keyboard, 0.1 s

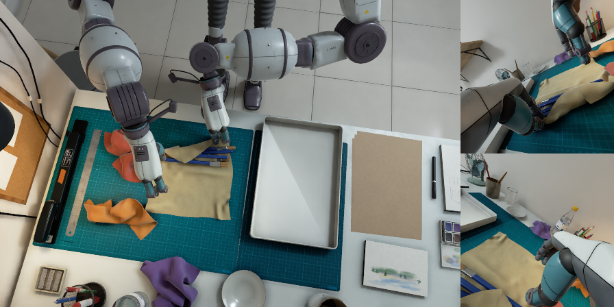R -188 945 231, 8 100 0, 3 0 -100, 70, tips 21 13 153, 30 103 155, 6 103 155. L -31 1002 356, 9 96 -26, -31 28 91, 0, tips 21 -48 154, 30 -63 155, 6 -61 155. Base. Camera 1038, 1 96 29, 100 -1 0

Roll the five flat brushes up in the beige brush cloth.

L> d2 r5 s2 i2 e2
